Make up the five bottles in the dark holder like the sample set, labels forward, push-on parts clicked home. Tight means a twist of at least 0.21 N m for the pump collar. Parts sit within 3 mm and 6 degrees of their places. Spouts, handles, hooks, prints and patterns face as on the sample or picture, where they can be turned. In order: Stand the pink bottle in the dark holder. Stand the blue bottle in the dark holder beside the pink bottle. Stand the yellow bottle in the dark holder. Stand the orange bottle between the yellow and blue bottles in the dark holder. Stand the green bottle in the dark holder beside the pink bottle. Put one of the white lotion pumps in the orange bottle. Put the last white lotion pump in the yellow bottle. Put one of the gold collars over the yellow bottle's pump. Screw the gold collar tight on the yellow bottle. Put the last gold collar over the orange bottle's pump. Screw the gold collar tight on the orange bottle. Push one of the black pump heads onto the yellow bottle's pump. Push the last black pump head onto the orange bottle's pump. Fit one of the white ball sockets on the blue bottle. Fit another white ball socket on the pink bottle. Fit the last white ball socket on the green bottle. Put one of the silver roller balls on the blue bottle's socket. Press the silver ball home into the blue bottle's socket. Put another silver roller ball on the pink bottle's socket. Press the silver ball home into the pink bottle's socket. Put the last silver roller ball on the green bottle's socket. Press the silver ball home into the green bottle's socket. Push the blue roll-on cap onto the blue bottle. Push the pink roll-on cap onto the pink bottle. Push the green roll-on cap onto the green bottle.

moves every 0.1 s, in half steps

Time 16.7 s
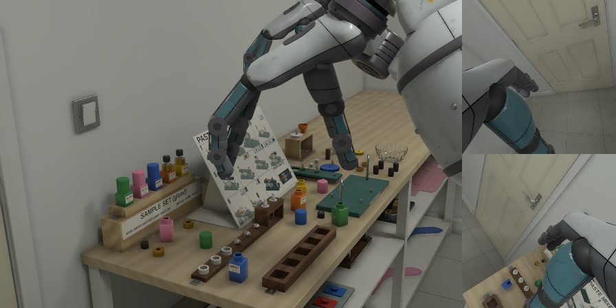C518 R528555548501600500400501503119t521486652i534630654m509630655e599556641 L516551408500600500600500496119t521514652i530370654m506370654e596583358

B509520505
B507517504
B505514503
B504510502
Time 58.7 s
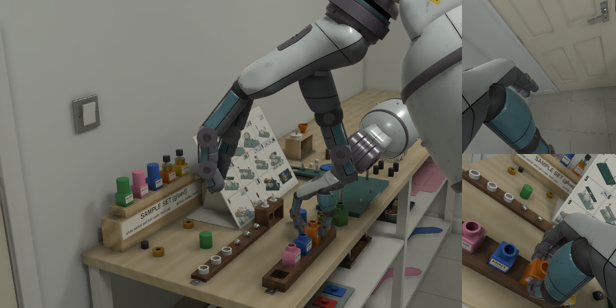C518 R550665596501600500413501549030t522532653i533583654m509582654e655592665 L514551398500600500600500497119t521514652i530370654m506370654e594582347

R500520500
hold
R500502500
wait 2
Rt501517496i499492498m499491497
Rt499500500i500499500m500499500
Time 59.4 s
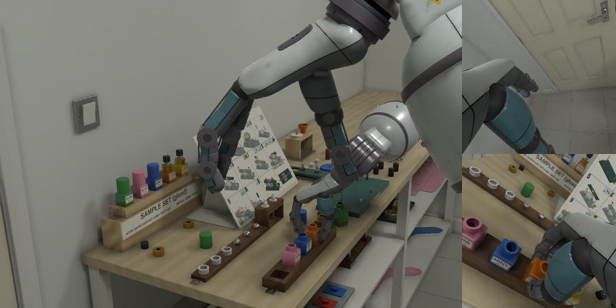C518 R550667596501600500413501549030t522532653i533583654m509582655e654592665 L514551398500600500600500497119t521514652i530370654m506370654e594582347

Rt500499500i500501500m500501500
hold
Rt500500499i500501500m500501500
Ri500501500m500501500
Rt500496500i500505500m500505500
Rt500494501i500507500m500508500
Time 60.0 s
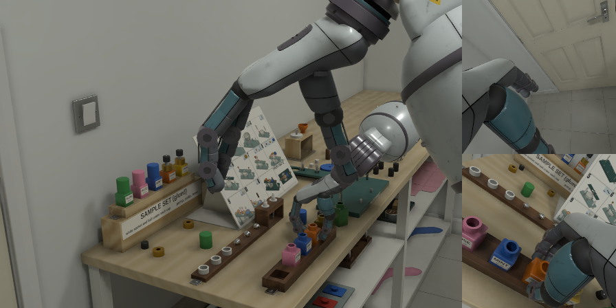C518 R550667596501600500413501549037t521529653i533586655m509586655e654592665 L514551398500600500600500497119t521514652i530370654m506370654e594583347

Rm500506500
Rt500498500i500502500m500502500
R500490500
R501472501t500501500
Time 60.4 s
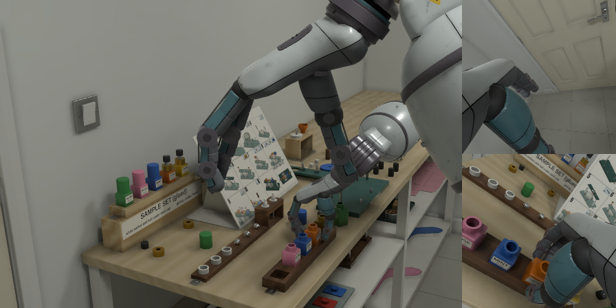C518 R550667596501600500413501549046t521524653i533591655m509591655e654592665 L514551398500600500600500497119t521514652i530370654m506370654e594583347

R507450510500492500500
R516432523500480500500
R529430544500464500500t500498500i500502500m500502500
R543444563500448500500t500498500
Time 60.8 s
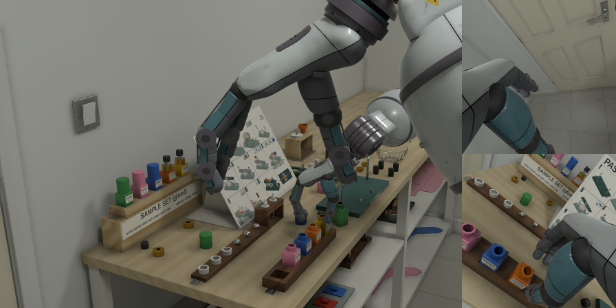C518 R553655601501600500407501537046t521525653i533591655m509591655e666587666 L514551398500600500600500497119t521514652i530370654m506370654e594583347

R551466578500440500500i500501500
R551484578497440500500
R547498573497442500500e610448484
R542504567497446500500e582448483
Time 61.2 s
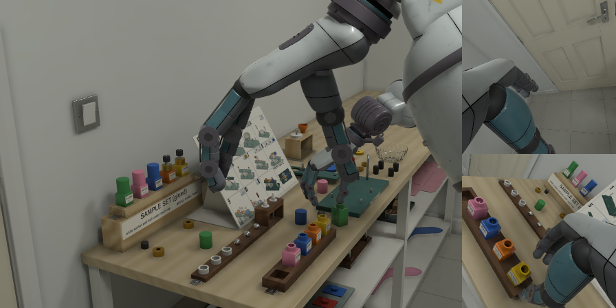C518 R563650616501600501400501496049t521523653i533593655m509593655e692577664 L514551398500600500600500497119t521514652i530370654m506370654e595583347

R538506563499450501500
R536508561499454501500
R536512561497454500500
R535518557499456499500
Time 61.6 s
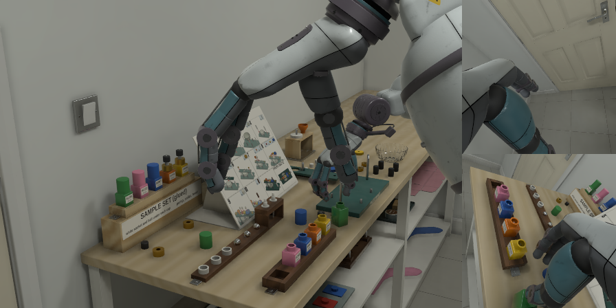C518 R571652628500600500407500463049t521523653i533593655m509593655e702571661 L514551398500600500600500497119t521514652i530370654m506370654e594583347

R525522542499468499500
R514520525499480499500
R507512510
hold
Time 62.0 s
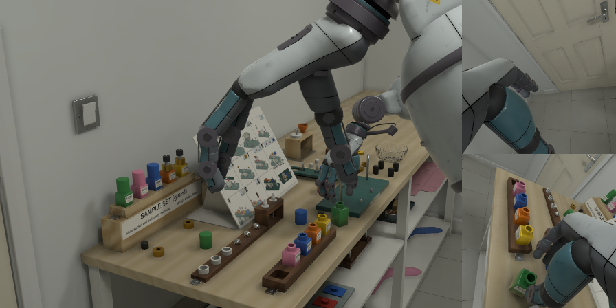C518 R575655634500600499415500448049t521523653i533593655m509593655e704572661 L514551398500600500600500497119t521514652i530370654m506370654e594583347

hold
hold
R500514500500498500500
R500528500
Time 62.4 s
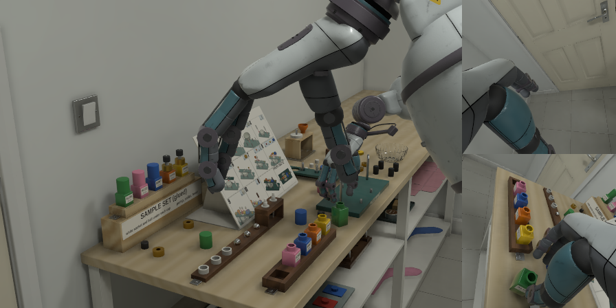C518 R575656634501600500415500448049t521523653i533593655m509593655e704572661 L514551398500600500600500497119t521514652i530370654m506370654e594583347

R500544500
R500548500
R501542501e490510504
R501532501t500503500i500498500m500497500e494510503
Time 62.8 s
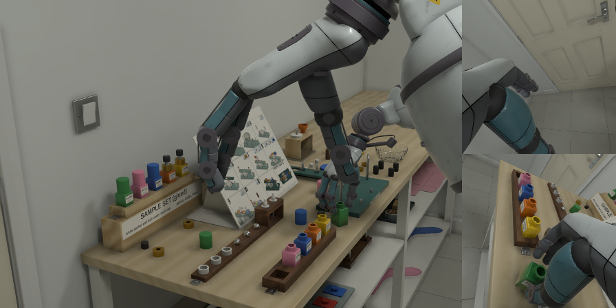C518 R575665634501600499415500447049t521523653i533593655m509593655e701573662 L514551398500600500600500497119t521514652i530370654m506370654e594582347

R500520500t500506500i500495500m500494500
R501516499t500509500i500492500m500491500
Rt500510500i500490500m500490500
R500502500t500509500i500493500m500494500
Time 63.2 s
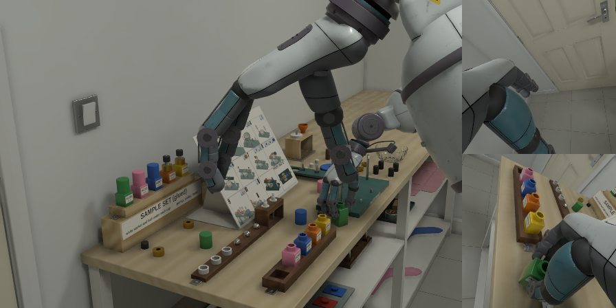C518 R575668634501600500415500447033t521531654i534585655m509584655e700574662 L514551398500600500600500497119t521514652i530370654m506370654e594583347

Rt500500499i500499500m500499500
Rt501513496i499495498m499494497
Rt502526492i498488496m499487494
Rt504535488i498484495m499483493
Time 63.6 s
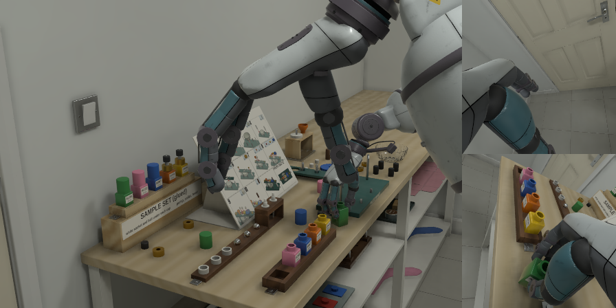C518 R575668634501600500415500447031t522532653i533583654m509583654e700574662 L514551398500600500600500497119t521514652i530370654m506370654e594583347

hold
Ri499483495
hold
hold
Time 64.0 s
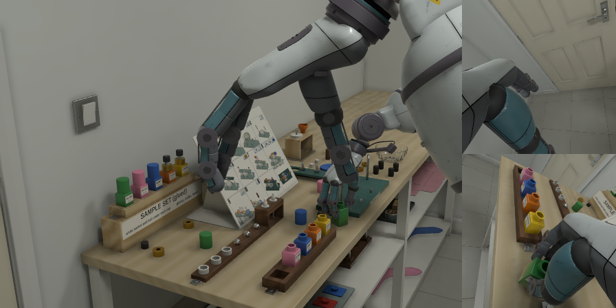C518 R575668634501600500415500447030t522533653i534583654m509583654e700574662 L514551398500600500600500497119t521514652i530370654m506370654e594583347

R499480499
R497456494500502500500
R487428479500508500500
R475414458500516500500
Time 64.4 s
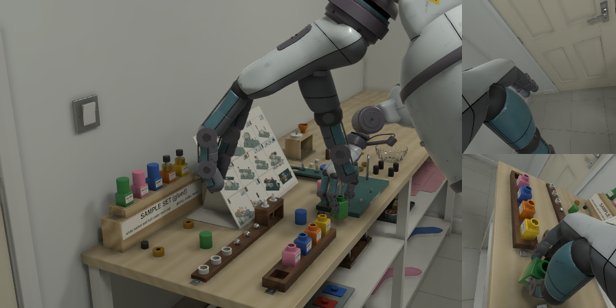C518 R574660633501600499414500449030t522533653i534583654m509583654e702573662 L514551398500600500600500497119t521514652i530370654m506370654e594583347

R458416433500526500500e486498505
R448428415500532500500e460508509
R439444402500536500500e435522515
R436456396500540500500e417534518
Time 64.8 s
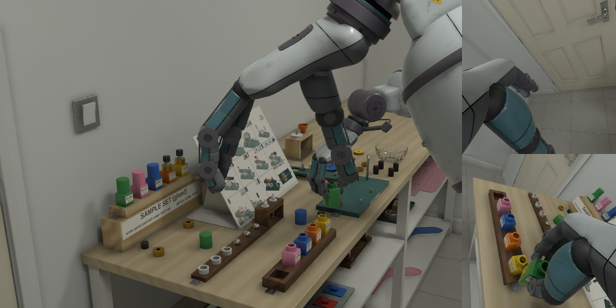C518 R564645617501600500405501468030t522533653i534583654m509583654e694574664 L514551398500600500600500497119t521514652i530370654m506370654e594583347

R433464393501542501500
R433468393500542503500
R435472392499540501500
R435474392500540500500
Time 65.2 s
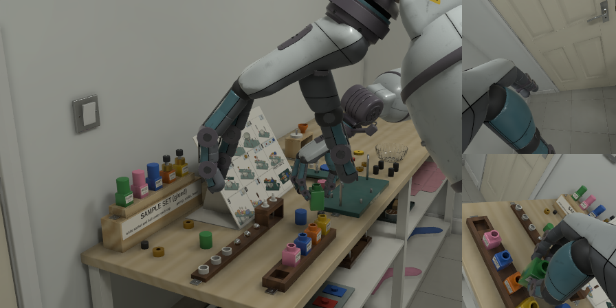C518 R551639595500600500400500497030t522533653i534583654m509583654e670584666 L514551398500600500600500497119t521514652i530370654m506370654e594582347

R435478392500540500500
R436482393500540500500e315556459
R436492396500540500500e317550444
R436504396501540499500e320548428
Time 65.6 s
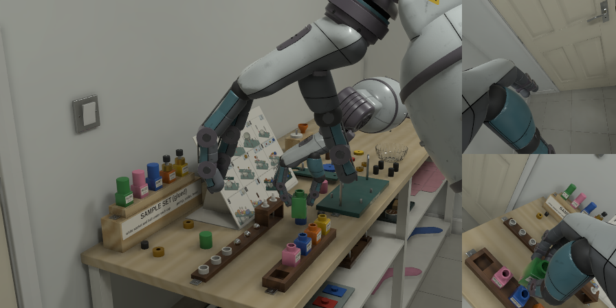C518 R537634574500600499403500525030t522533653i534583654m509583654e634595659 L514551398500600500600500497119t521514652i530370654m506370654e594582347

R440536401501536499500e338552419
R447568408501534499500e364558418
R461594433501526499500e410556436
R477602459501516499500e451550458
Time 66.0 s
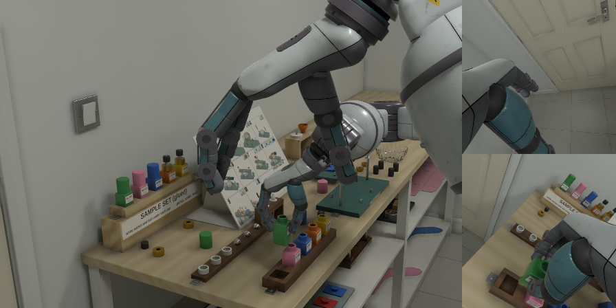C518 R526645556500600499412500547030t522533653i534583654m509583654e606606644 L514551398500600500600500498119t521514652i530370654m506370654e594582347

R491588484
R499564496
R501534499
R501516499
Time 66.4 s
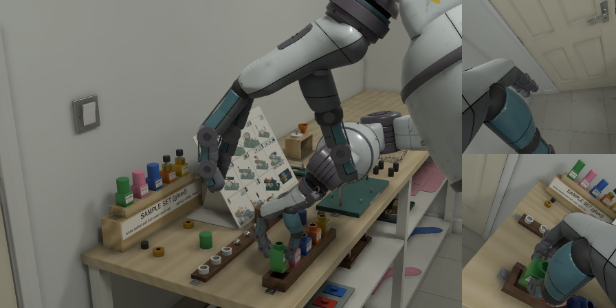C518 R525659554501600500413501550030t522533653i534583654m509583654e605613642 L514551398500600500600500497119t521514652i530370654m506370654e594583347

hold
hold
R500502500
R500504500
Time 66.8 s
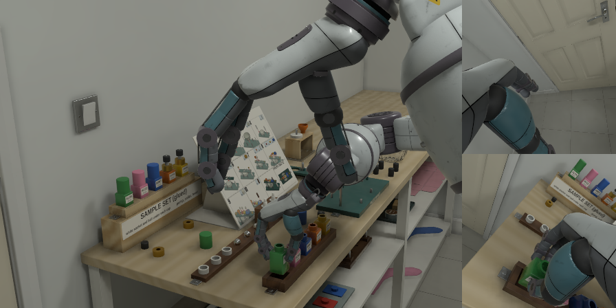C518 R525660554501600500413501550030t522533653i534583654m509583654e605613642 L514551398500600500600500497119t521514652i530370654m506370654e594583347

R500510500
R500516500
R500522500
R500524500
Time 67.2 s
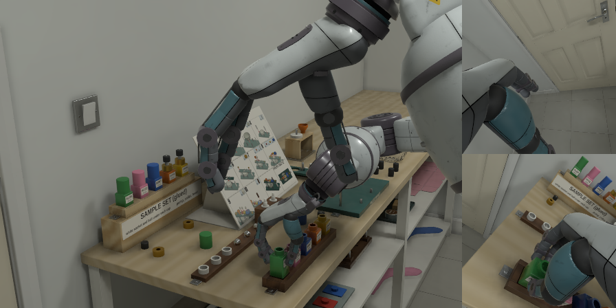C518 R525663554501600500413501550030t522533653i534583654m509583654e605614641 L514551398500600500600500497119t521514652i530370654m506370654e594583347

R500524500499500501500
R500522500
R500514503
hold
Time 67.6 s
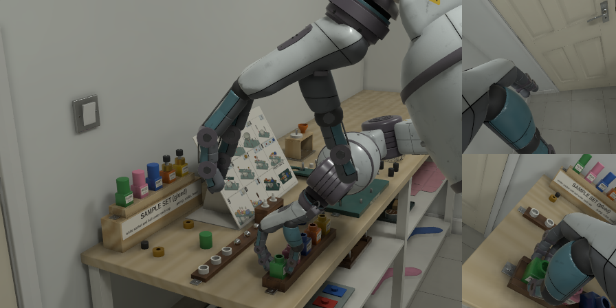C518 R525667554500600499413501550030t522533653i534583654m509583654e606616642 L514551398500600500600500497119t521514652i530370654m506370654e594583347

hold
hold
Rt501517496i498491498m500491497
Rt500501500i500499500m500499500
Rt500499500i500501500m500501500
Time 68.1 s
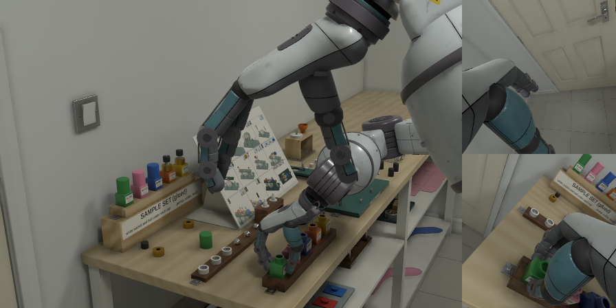C518 R525667554500600499413500550031t522532653i534584654m509583655e606616642 L514551398500600500600500497119t521514652i530370654m506370654e594583347

hold
Rt500500499i500501500m500501500
Ri500501500m500501500
Rt500496500i500505500m500505500
Rt500494501i500507500m500507500
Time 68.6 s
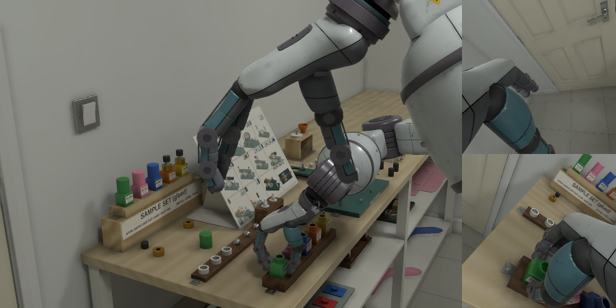C518 R525667554500600499413500550039t521528653i534588655m509588655e606616642 L514551398500600500600500497119t521514652i530370654m506370654e594583347

Ri500505500m500505500
Rt500498500i500501500
R500490500e496490498
R500472500e494482500
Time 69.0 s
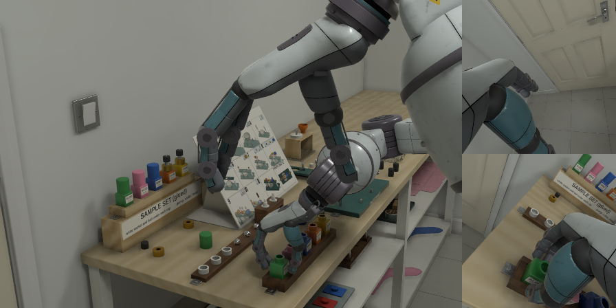C518 R525666554500600499413501550046t521525653i534591655m509591655e606616642 L514551398500600500600500497119t521514652i530370654m506370654e594583347

R498446510e500472508
R499424525500496500500e513460521
R497416554500490500500t500504500i500497500m500496500
R497422583500484500500t500507500i500493500m500492500
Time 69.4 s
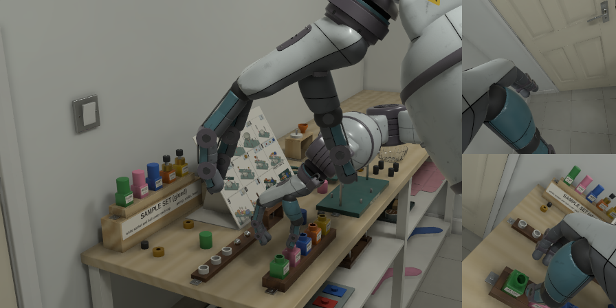C518 R524651561500600500411500546042t522527653i534589655m509589655e609608646 L514551398500600500600500497119t521514652i530370654m506370654e594582347

R496442609500480500500t500510500i500490500m500490500
R495464623500478500500t500504500i500495500m500494500
R495482629500478500500t500503500i499495500m500495500e612458555
R495496629500478500500t500503500e609460547
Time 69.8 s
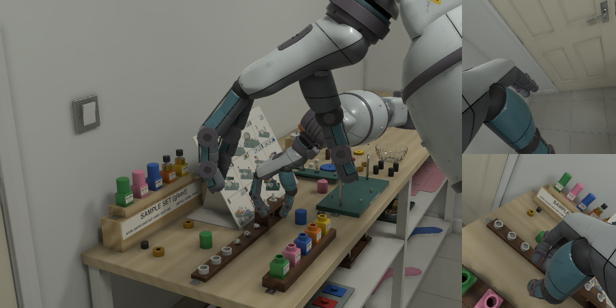C518 R524644586500600500405500531026t522534653i534580655m509580655e629599657 L514551398500600500600500497119t521514652i530370654m506370654e594583347

R493502627500476500500i500498500e600464536
R493508627500476500500t500506498i500497499m499496498e595466530
R493510630499478501500t499500500i501500500m500500499e585472523
R493510630499478501500t500500501i500501500m500501500
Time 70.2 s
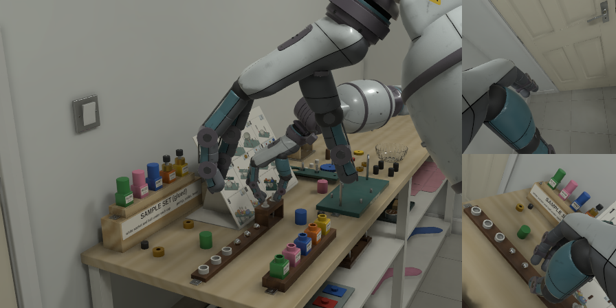C518 R522646612501600500401501515020t521537652i534578654m509578654e648593664 L514551398500600500600500497119t521514652i530370654m506370654e594583347

R494514621500478500500
R493514609500480500500
R496520585500486500500
R497520556501490501500
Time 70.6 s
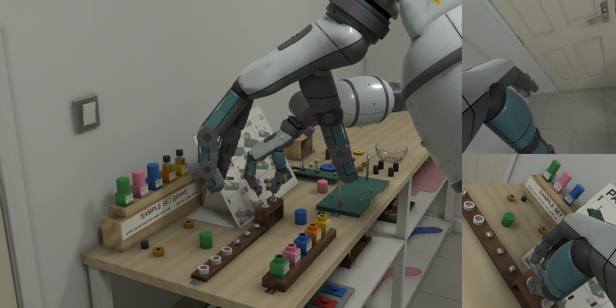C518 R521649632501600500400501503022t522537654i534580654m509579654e657590665 L514551398500600500600500497119t521514652i530370654m506370654e594583347

R500518530501494501500
R501508513
hold
hold
hold
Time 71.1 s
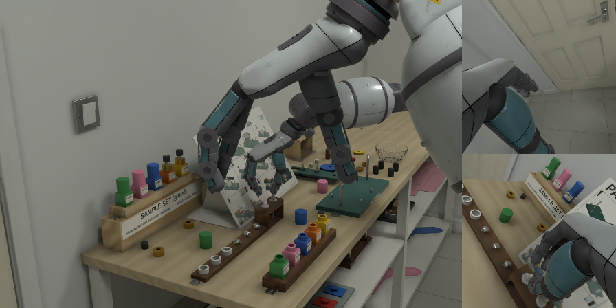C518 R521651635500600500400500501022t522537654i534580654m509579654e658590665 L514551398500600500600500497119t521514652i530370654m506370654e594583347

R499518499
R499534499
R500542497
R500536500t500503499i500499500m500499500
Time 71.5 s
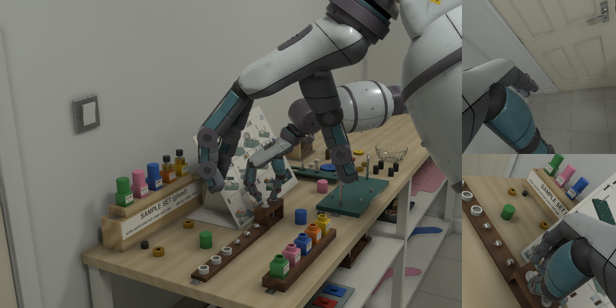C518 R521656635501600500400501501022t522537654i534580654m509579654e657591665 L514551398500600500600500497119t521514652i530370654m506370654e594583347

R500526500t500506499i500496500m500495500
R500516500t500506500i500496500
Ri500495500m500495500
R500504500t500503500i500495500m500495500
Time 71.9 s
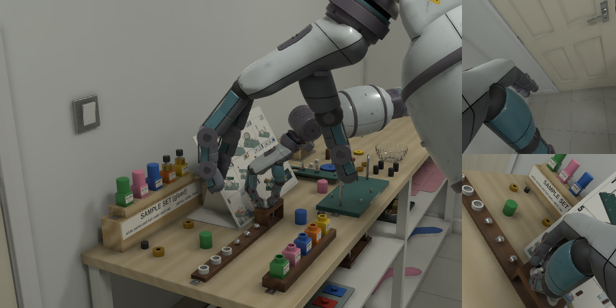C518 R521660634500600500400500501012t522543653i534575654m509574654e657592665 L514551398500600500600500497119t521514652i530370654m506370654e594583347

Rt500504500i500495500m500495500
Rt500504500i500495500m500501500
Rt499500500i500495500m500501499
Ri500495500
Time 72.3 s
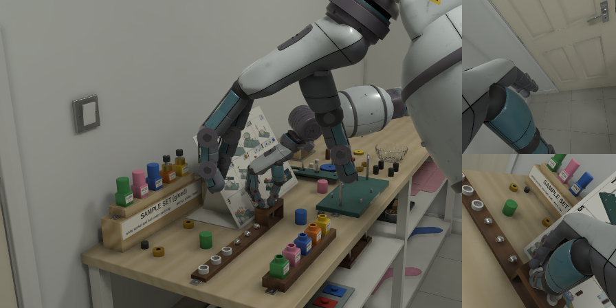C518 R521660635500600500400500501006t522545654i534569655m509574655e657592665 L514551398500600500600500497119t521514652i530370654m506370654e594583347

Rt500502500i500498500m500499500
Rt501507498i499499499m500497499
Rt501512497i499498498m499495498
Rt501513496i499496498m499493497
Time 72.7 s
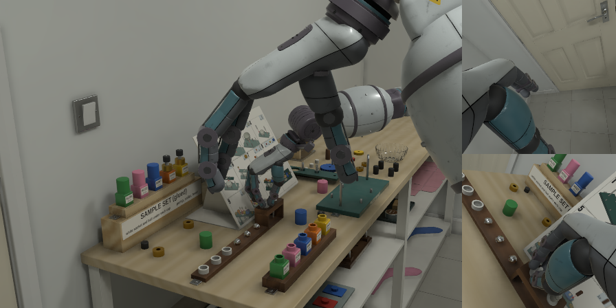C518 R521660635500600500400500501004t521547653i534568654m509574655e657592665 L514551398500600500600500497119t521514652i530370654m506370654e594583347

R500498500i499495498
R500482500
R500464500t501510497
R501448499t502509497
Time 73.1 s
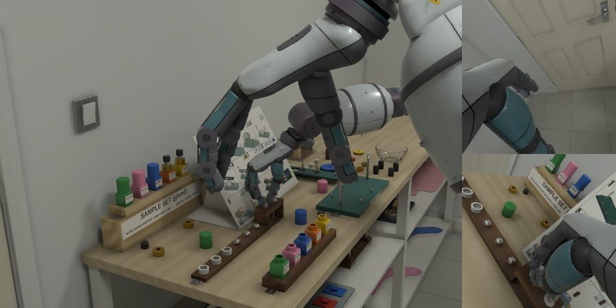C518 R521657635500600500400500501002t521548653i534568654m509574655e658591665 L514551398500600500600500497119t521514652i530370654m506370654e594583347

R501440499
R501436499
R505436493
R523442469499494499500
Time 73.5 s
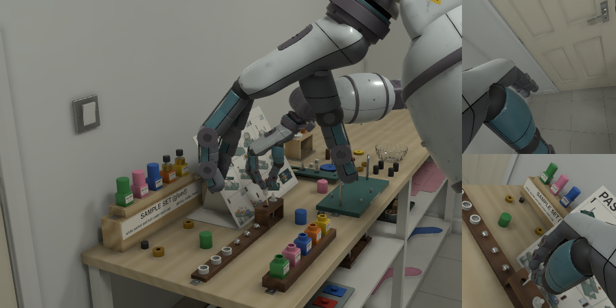C518 R522644634500600500400500501000t522550652i534567654m508571654e658589665 L514551398500600500600500497119t521514652i530370654m506370654e594583347

R543448443499488499500
R564464418500484500500
R576482405500482500500
R580498398500480500500
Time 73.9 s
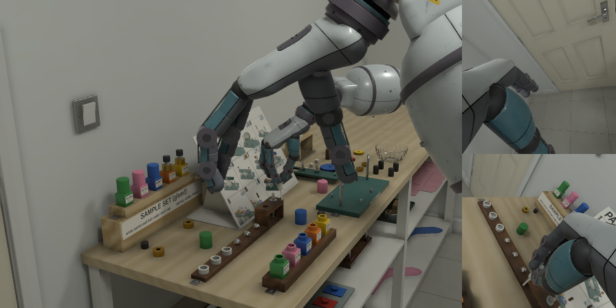C518 R533636619500600500400500491000t522550652i534567654m508571654e665586666 L514551398500600500600500497119t521514652i530370654m506370654e594583347

R576508399499480499500
R570514407499482499500
R561518421499484499500
R543522443499488499500
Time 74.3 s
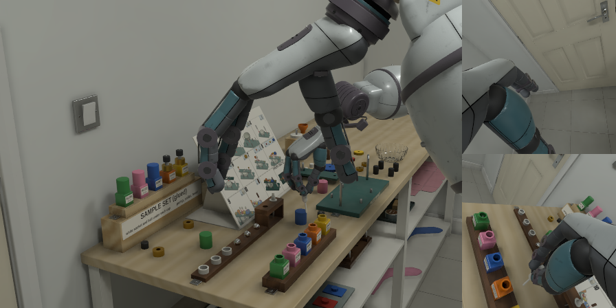C518 R547638600500600501402500478000t522550652i534567654m508571654e671583666 L514551398500600500600500497119t521514652i530370654m506370654e594583347

R526522466497492497500
R511516485
R504508496
hold
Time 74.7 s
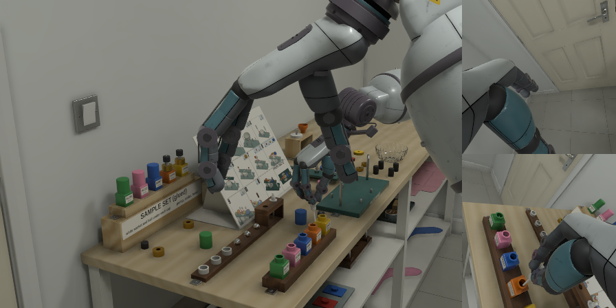C518 R551641596501600500403501475000t522550652i534567654m508571654e672583666 L514551398500600500600500497119t521514652i530370654m506370654e594583347

R500500500
R500500500499500501500
R501500501497500506500
R504502502497500511500e528494501
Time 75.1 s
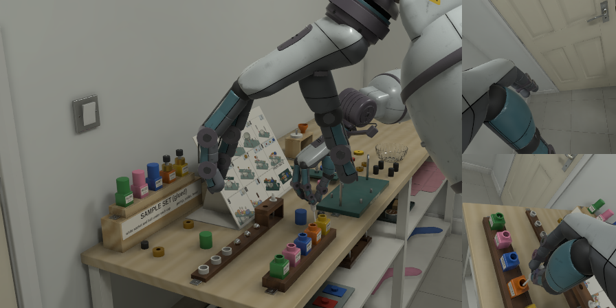C518 R551641596500600499403500475000t522550652i534567654m508571654e673582666 L514551398500600500600500497119t521514652i530370654m506370654e594583347

R506502503495500515500
R508502503493500517500
R508502503494500514500
R507504502495500512500
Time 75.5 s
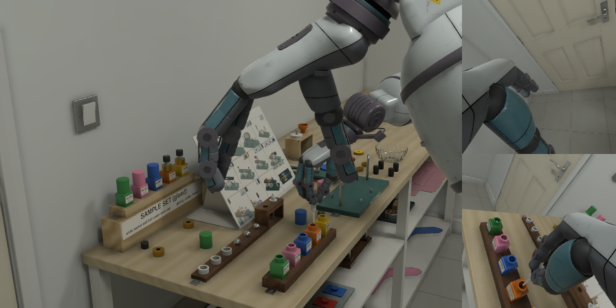C518 R552642596489599495404488475000t522550652i534567654m508571654e680580666 L514551398500600500600500497119t521514652i530370654m506370654e594583347

R501518501497500508500
R500534500
R500544500
R499546501
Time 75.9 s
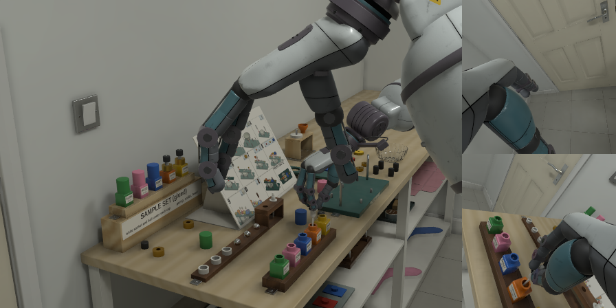C518 R552647596485599494404484475000t522550652i534567654m508571654e682579666 L514551398500600500600500497119t521514652i530370654m506370654e594583347

R500538500
R500526500
R500520500
R500522500
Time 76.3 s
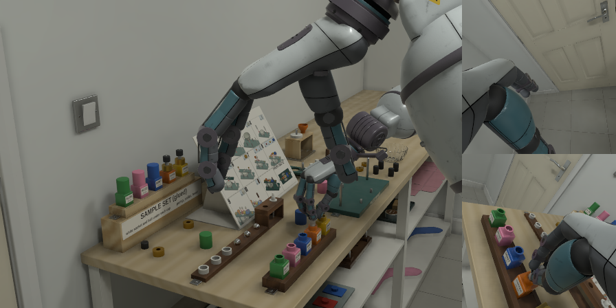C518 R552654596485599494404484475000t522550652i534567654m508571654e680580666 L514551398500600500600500497119t521514652i530370654m506370654e594583347

R500522500
R500520500
R500514500
hold
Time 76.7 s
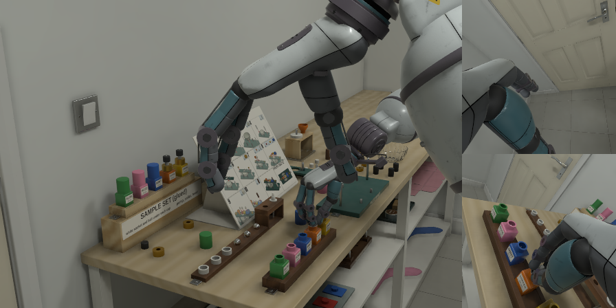C518 R552658596485599494404484475000t522550652i534567654m508571654e680580666 L514551398500600500600500497119t521514652i530370654m506370654e594583347

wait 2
Rt501508498
Rt500503498i499499499m500499499
Rt500495500i500505500m501503500
Rt500489501i500509501m501506501
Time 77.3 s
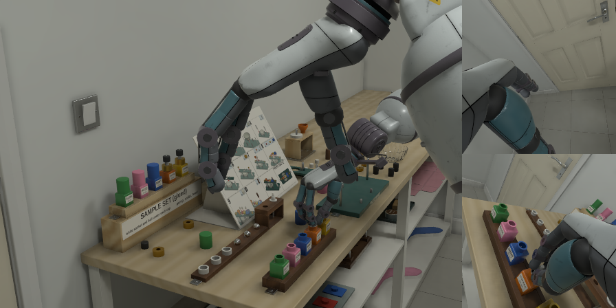C518 R552658596485599494404484476000t521550652i533568654m508571653e680580666 L514551398500600500600500497119t521514652i530370654m506370654e594583347

Rt500489502i500509501m501506501
Ri500508501m500505501
R500500500i500503500m500504501
Ri501500500m500503501
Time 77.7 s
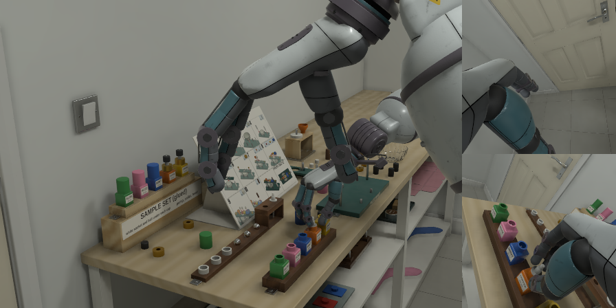C518 R552658596485599494404484475019t521539654i534578655m509577654e680580666 L514551398500600500600500497119t521514652i530370654m506370654e594583347

R500498500i500499500
R499484501i500499500m500499500
R495466507
R486450526501500499500
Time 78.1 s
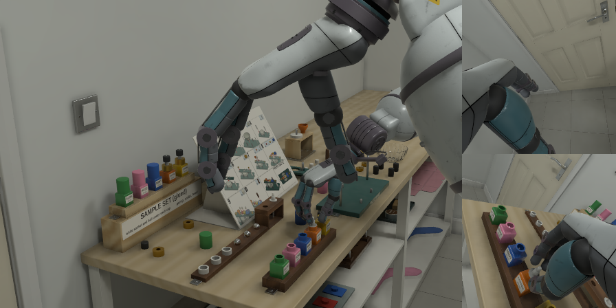C518 R552655597485599494404484475019t521538654i534577655m509578655e680580666 L514551398500600500600500497119t521514652i530370654m506370654e594583347

R475444550502500496500t500499500i500501500m500501500e506502500
R461454576502500493500i500502500
R451470595503500492500
R448492606505500490500
